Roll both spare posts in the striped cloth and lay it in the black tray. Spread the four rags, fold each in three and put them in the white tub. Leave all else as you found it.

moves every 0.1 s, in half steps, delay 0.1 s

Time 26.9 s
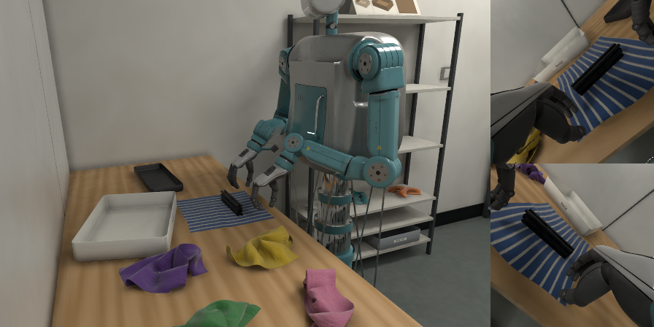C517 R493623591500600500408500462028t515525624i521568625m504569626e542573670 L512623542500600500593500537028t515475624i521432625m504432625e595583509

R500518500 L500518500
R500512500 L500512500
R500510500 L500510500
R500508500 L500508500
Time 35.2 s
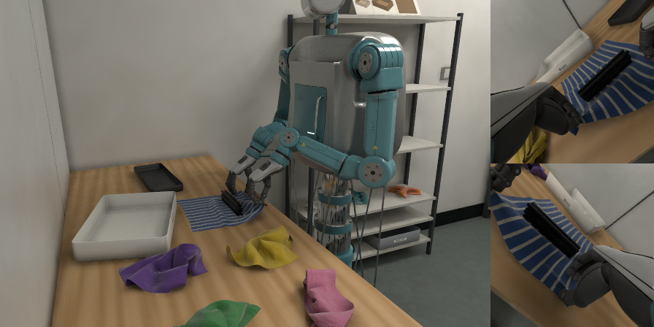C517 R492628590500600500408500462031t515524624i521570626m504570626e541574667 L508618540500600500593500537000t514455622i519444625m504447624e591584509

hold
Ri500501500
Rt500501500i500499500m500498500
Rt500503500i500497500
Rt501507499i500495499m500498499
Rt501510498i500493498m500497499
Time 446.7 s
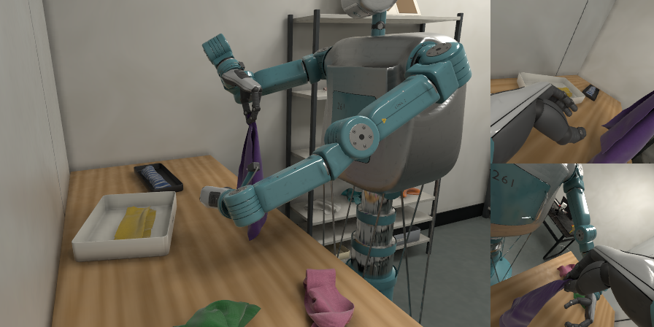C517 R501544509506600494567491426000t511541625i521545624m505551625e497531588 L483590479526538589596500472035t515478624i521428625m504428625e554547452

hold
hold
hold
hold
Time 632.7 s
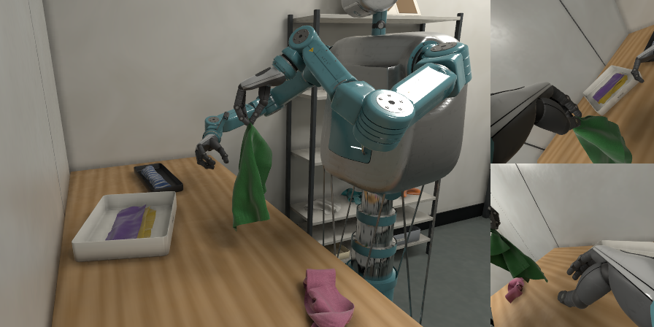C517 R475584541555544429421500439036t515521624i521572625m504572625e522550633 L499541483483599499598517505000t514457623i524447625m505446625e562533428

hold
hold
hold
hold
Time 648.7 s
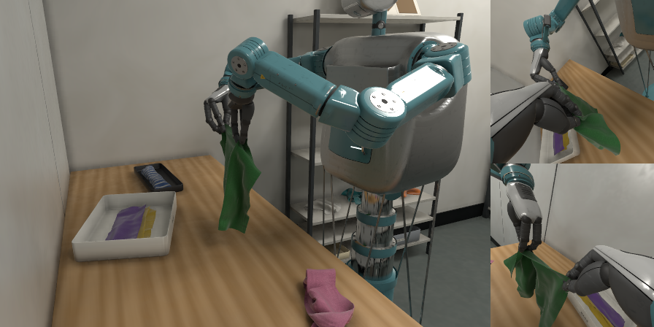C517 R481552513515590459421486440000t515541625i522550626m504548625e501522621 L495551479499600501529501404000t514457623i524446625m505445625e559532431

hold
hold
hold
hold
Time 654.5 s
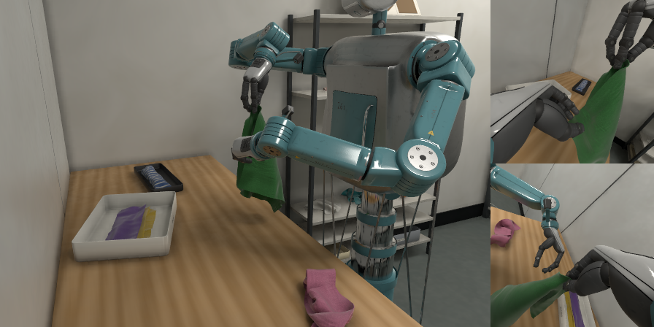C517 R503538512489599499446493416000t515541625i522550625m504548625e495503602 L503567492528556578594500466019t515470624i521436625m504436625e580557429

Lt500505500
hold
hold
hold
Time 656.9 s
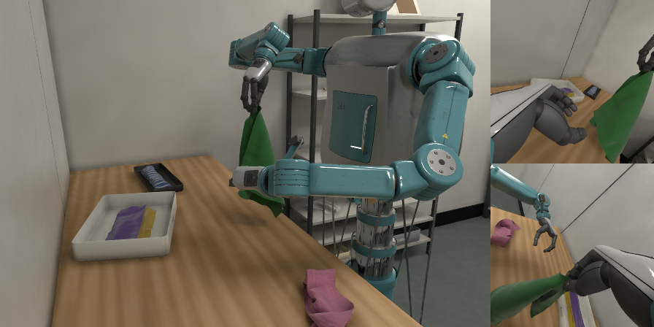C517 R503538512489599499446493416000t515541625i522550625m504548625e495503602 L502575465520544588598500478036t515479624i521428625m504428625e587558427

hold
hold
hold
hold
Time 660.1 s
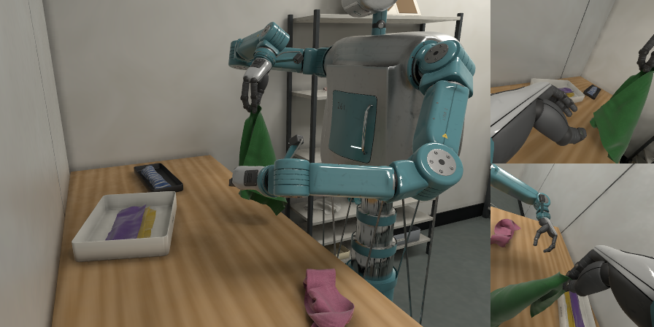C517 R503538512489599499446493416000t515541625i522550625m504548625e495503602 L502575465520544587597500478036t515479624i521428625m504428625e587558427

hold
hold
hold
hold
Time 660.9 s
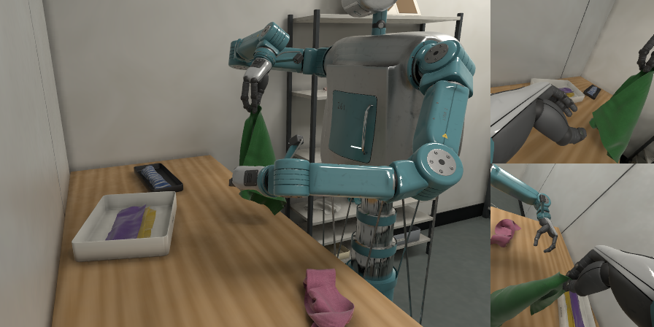C517 R503538512489599498448493415000t515541625i522550625m504548625e495503602 L502575465520544587598500478036t515479624i521428625m504428625e587558427

R496500498502478498500 L500504504502500500500
R496500498502476498500 L500506504
R496500500500476498500 L500506504
R496500500500474498500 L498506504
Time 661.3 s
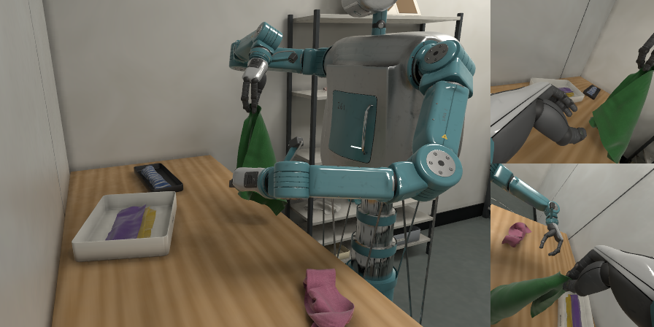C517 R502538512490599498461495408000t515541625i522549625m504548625e496505604 L502576466520543588597500478036t515479624i521428625m504428625e587559427

R496500498502472498500 L498506506
R494500498502470500500 L500506506
R494500498502470500500 L500506506t500499500
R496500498502470498500 L500506504
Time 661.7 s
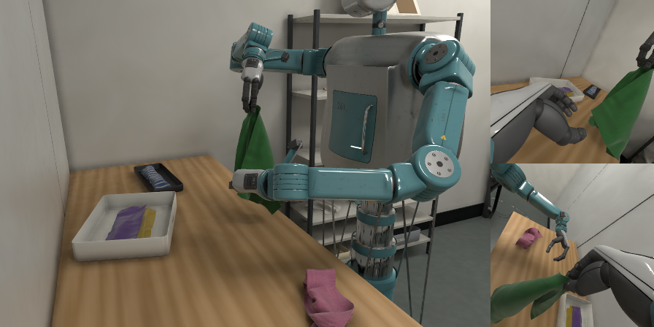C517 R501538512491600497480496402000t514542625i522549625m504548625e496507607 L502577467520543588597500478036t515479624i521428625m504428625e587560428

R496500498502468498500 L498508504502500500500
R496502498502468498500 L500508506
R494500498502468498500 L500506506
R494500496502466500500 L500506506
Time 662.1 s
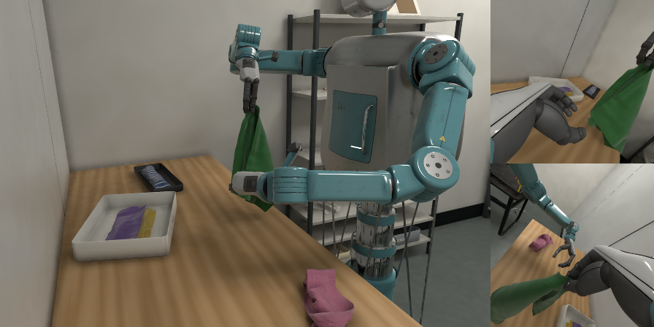C517 R500538511493600497500497400000t514542625i522549625m504548625e496509606 L502578468520543588597500478035t515478624i521428625m504428625e587561429

R494502496502466500500 L498508504
R494502498502466498500e497502486 L498508504
R496500498502466498500 L500506506
R496498498502466500500 L500506506502500500500
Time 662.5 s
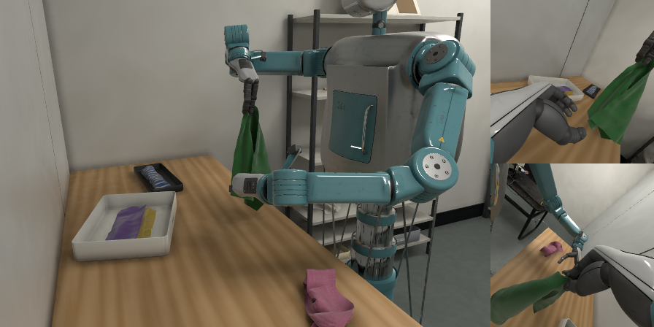C517 R499538511495600497524498403000t514542624i522549625m504548625e495510603 L502580469520543588597500478035t515478624i521428625m504428625e586561429

R496500498502468500500 L500508506
R494500498502468498500 L498508506
R494500498504468498500 L498508506
R496500498504468500500 L500506506
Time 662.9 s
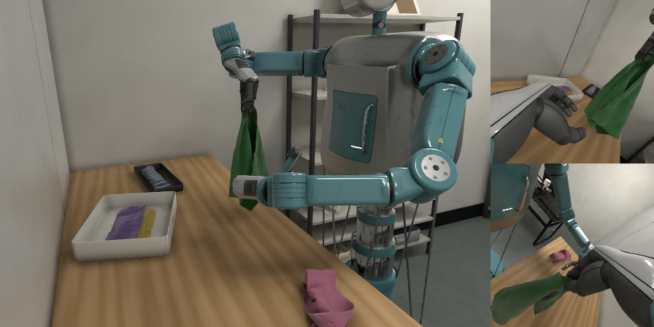C517 R498538510496600497546499411000t513542624i522548625m504548625e494511599 L502581471520542589597500478035t515478624i521428625m504428625e586562430

R496500496502470500500 L500506504
R496500498502470498500 L500506504
R494500498502472498500 L500506504
R496500498502474500500 L500506504502500500500
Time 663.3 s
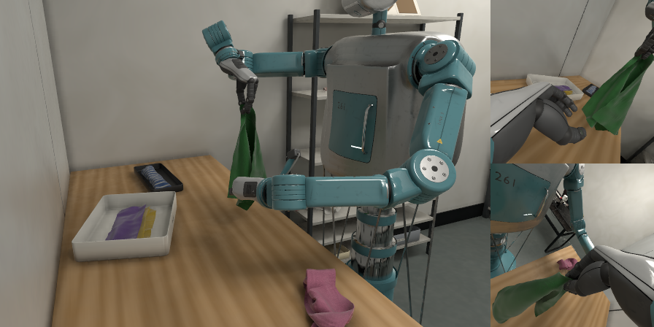C517 R497538510498600498567500426000t514542624i522548625m504549625e494512592 L502583472520542589597500478035t515478624i521428625m504428625e586562431

R496500498502474500500 L500506504
R496500498502476500500 L500506504
R496500498502478500500 L500506504
R498500498502480500500 L500504504
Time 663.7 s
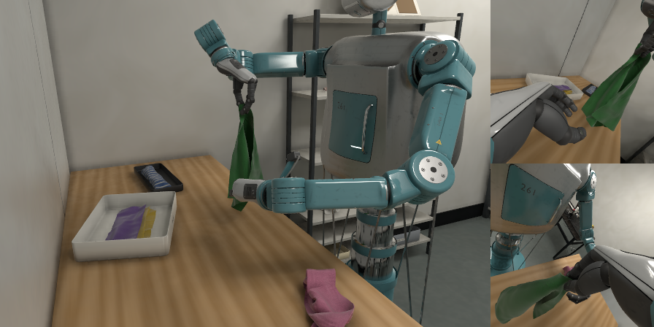C517 R496538510499600499580500440000t513542624i522548625m504549625e494512586 L502584473520541589597500478035t515478624i521428625m504428625e586563432

R498500498502480498500 L498504504
hold
R500500500500496500500
hold
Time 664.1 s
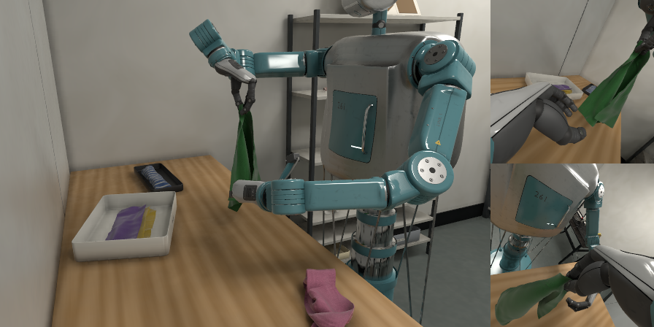C517 R496538509500600500587500450000t513542624i522548625m504549625e494512582 L502585473520541589597500478035t515478624i521428625m504428625e586563432

hold
hold
hold
hold
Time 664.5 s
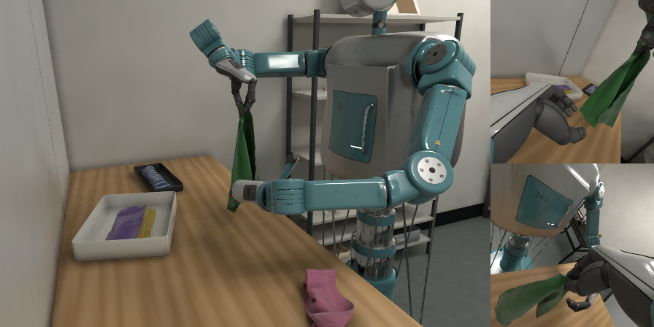C517 R496538510500600500587500450000t513542624i522548625m504549625e494512582 L502585473520541589597501478035t515478624i521428625m504428625e586563432

hold
hold
hold
hold
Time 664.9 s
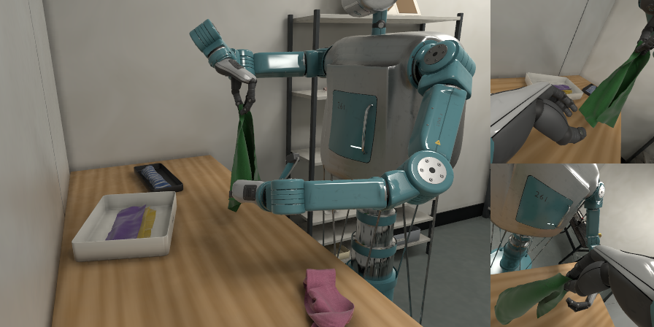C517 R496538510500600500587500450000t513542624i522548625m504549625e494512582 L502585473520541589597501478035t515478624i521428625m504428625e586563432

hold
hold
hold
hold
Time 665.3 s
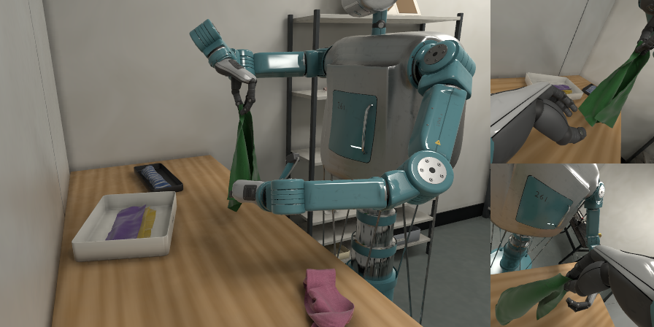C517 R496538510500600500587500450000t513542624i522547625m504549625e494512582 L502585473520541589597501478035t515478624i521428625m504428625e586563432

hold
hold
hold
hold
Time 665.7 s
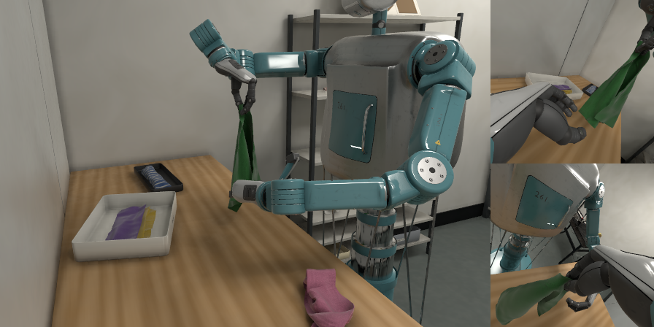C517 R496538510500600500587500450000t513542624i522547625m504549625e494512582 L502585473520541589597501478035t515478624i521428625m504428625e586563432

hold
hold
hold
hold
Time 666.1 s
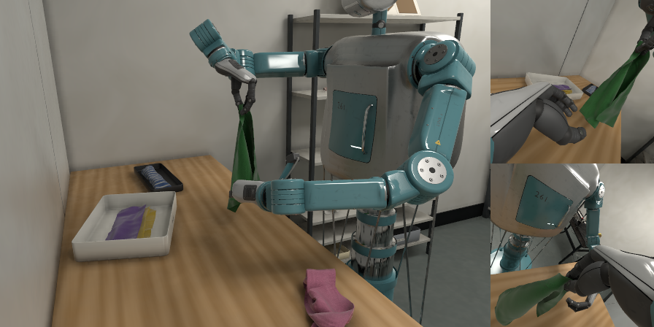C517 R496538510500600500587500450000t513542624i522547625m504549625e494512582 L502585473520541589597501478035t515478624i521428625m504428625e586563432

hold
hold
hold
hold
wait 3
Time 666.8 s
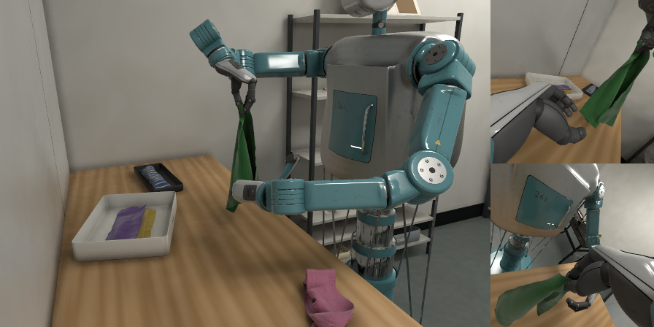C517 R496538510500600500587500450000t513542624i522547625m504549625e494512582 L502585473520541589597501478035t515478624i521428625m504428625e586563432

hold
hold
hold
hold
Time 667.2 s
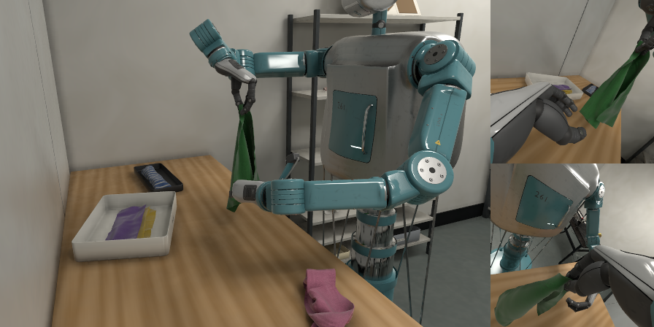C517 R496538510500600500587500450000t513542624i522547625m504549625e494512582 L502585473520541589597501478035t515478624i521428625m504428625e586563432

hold
hold
hold
hold
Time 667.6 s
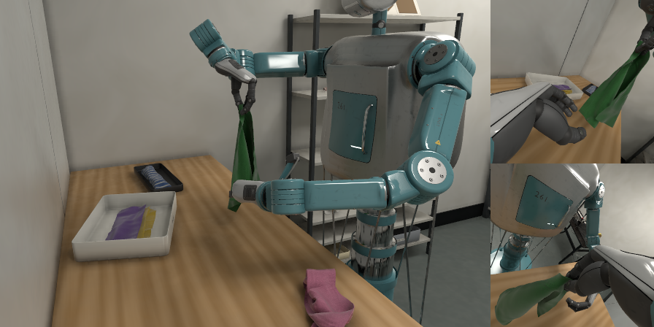C517 R496538510500600500587500450000t513542624i522547625m504549625e494512582 L502585473520541589597501478035t515478624i521428625m504428625e586563432

hold
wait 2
L500500502m500501500
L499496512i500501500
L497492524502502498500i501500500m501500500
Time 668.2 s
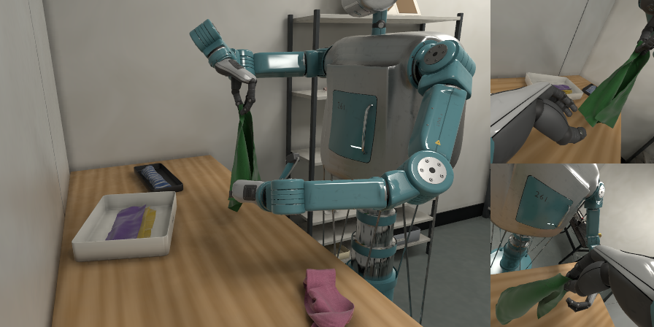C517 R496538510500600500587500450000t513542624i522547625m504549625e494512582 L502585473520541589597501478035t515478624i521428625m504428625e586563432

L496492532t501496500i500502500m501501500e494500502
L496492534502504500500t500499500i500501500e492502502
Re500496504 L498494534502504500500t500497500i500502500m500502500
L498494536504504500500t500501500i500500501m499500500
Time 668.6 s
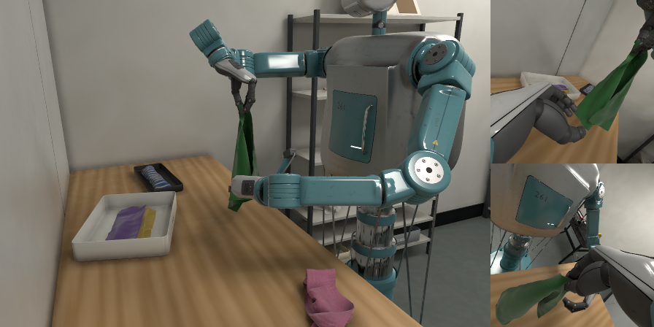C517 R496538510500600500587500450000t513542624i522547625m504549625e494512582 L501583478522540589597500477032t515476624i521429625m504429625e585564433

L500496536i500500501
R500500500 L502500536502504500500i500499500m500499500
L504502532i500500499
L506506530
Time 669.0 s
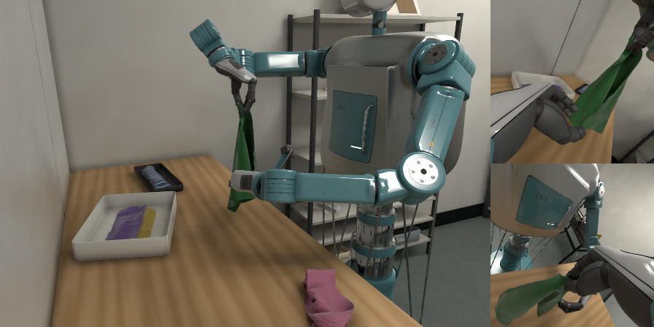C517 R496538510500600500587500450000t513542624i522547625m504549625e494511582 L501582487524538589596500474032t515477624i521430626m504430625e584565435

L507510528
L509512526
L509512524
L509510524
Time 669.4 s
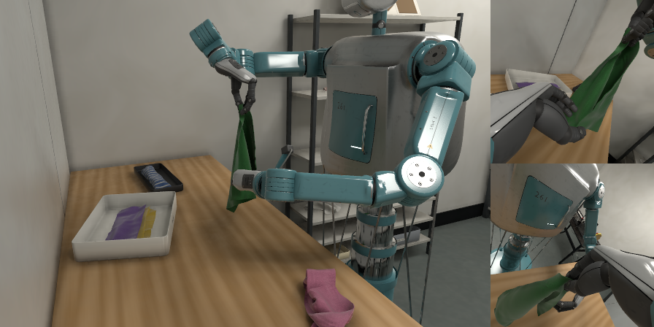C517 R496538510500600500587500450000t513542624i522547625m504549625e494511582 L503584493525538589596500473032t515477624i521430625m504429625e585567437

L509510522
L509508520
L507508518
L505506514
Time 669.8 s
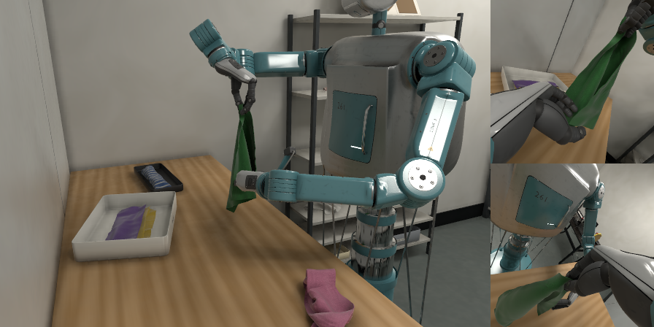C517 R496538510500600500587500450000t513542624i522547625m504549625e494511582 L505586497525538589596500473032t515477624i521430625m504429625e587569439

L504504508
hold
hold
hold
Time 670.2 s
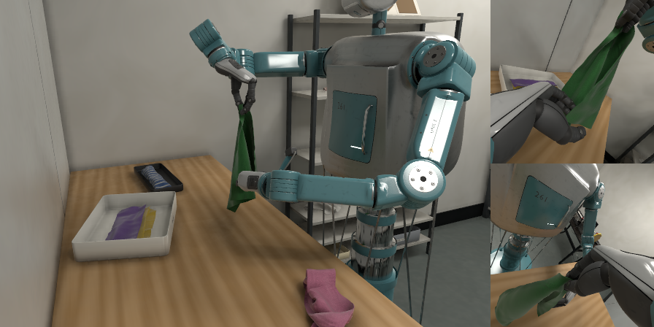C517 R496538510500600500587500450000t513542624i522547625m504549625e494511582 L505587499525538589596500473032t515477624i521430625m504429625e588570439

hold
hold
hold
hold
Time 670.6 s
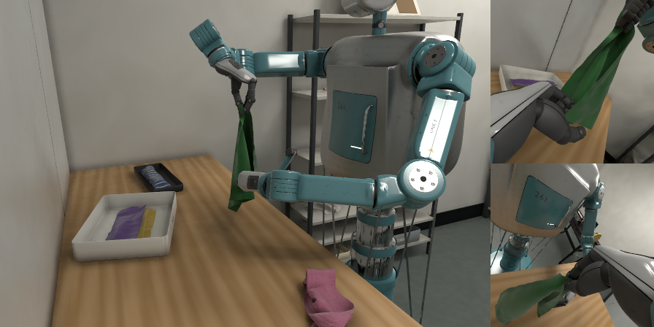C517 R496538510500600500587500450000t513542624i522547625m504549625e494511582 L505587499525538589596500473032t515477624i521430625m504429625e588570439

hold
L498500500t500498500i500502500m500502500
L496500500t500497500i500501500m500501500
L496500502t501489498i500506499m500504499
L496500502t500497500i500503500m500504500
L496500502t500498500i500503500m500505500
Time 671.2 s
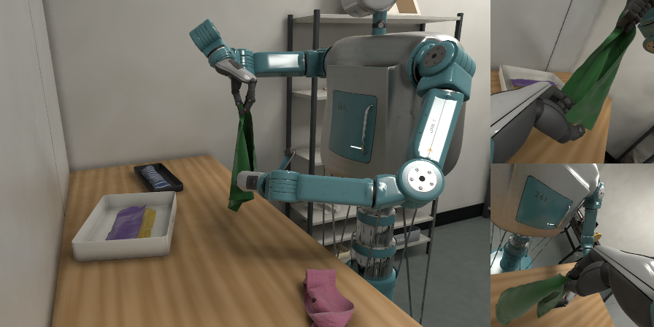C517 R496538510500600500587500450000t513542624i522547625m504549625e494511582 L505587499525538589596500473023t516471623i521433625m504432625e587569439

L496500500t499500501i500502501m500504501
L496500500t500498500i500503500m500504500
L496500500t500497500i500504500m500504500
L496500502t500497500i500504500
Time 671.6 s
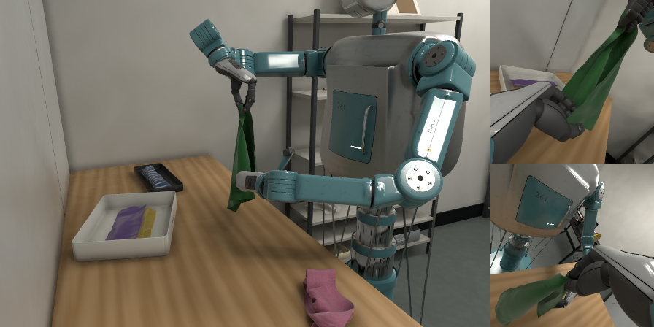C517 R496538510500600500587500450000t513542624i522547625m504549625e494511582 L504587499525538589596500473018t515470624i521436625m504437625e586569440

L496500502t500496499i500503499m500502499
L496500502t500500501i500501500m500502500
L496500500t500497500i500504500m500505500
L496500500t500498501i500502501
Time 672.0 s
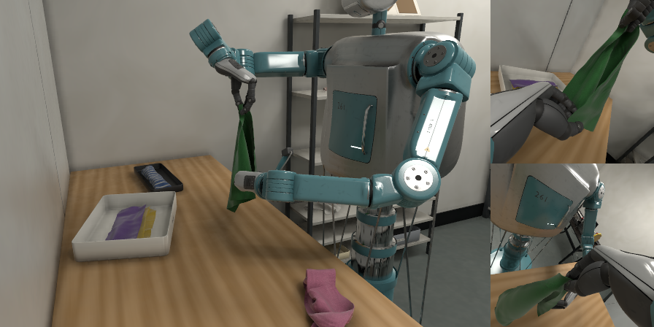C517 R496538510500600500587500450000t513542624i522547625m504549625e494511582 L503587500525538589596500473013t515467624i521439625m504440625e585569440

L496500500t500496500i500504500m500505500
L496500500t500496500i500505500m500505500
Lt500495500i500505500m500505500
L498500500t500495500i500505500m500504500
